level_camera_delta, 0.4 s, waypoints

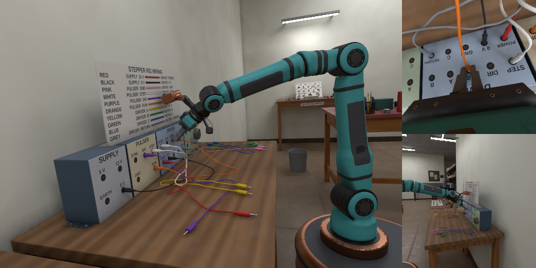R -120 190 996, -70 68 22, -30 0 -95, 11. Camera 310, -2 18 98, 100 9 0

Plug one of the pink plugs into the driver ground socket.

R502499500500500500511
